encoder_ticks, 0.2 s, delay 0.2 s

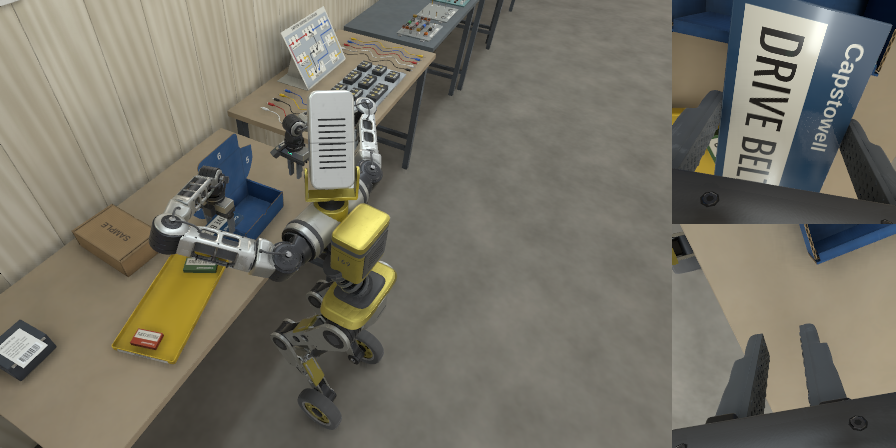R joints 113 58 -94 127 -71 95 -21, 331 -201 166, 1 0 -100, 100 0 1, 24. L joints 118 36 -111 110 -70 80 -15, 401 127 127, 0 1 -100, -99 -13 0, 83. Torso joints 319. Base. Camera -464 780 1199, 37 -59 -72, -83 -55 3
3336,2703,982,3489,1243,3130,1815,24,3386,2455,784,3297,1246,2953,1880,83,319,0,0,2048

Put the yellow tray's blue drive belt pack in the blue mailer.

3336,2704,982,3489,1243,3129,1814,24,3331,2211,823,3110,1273,2934,1946,79,320,0,0,2048
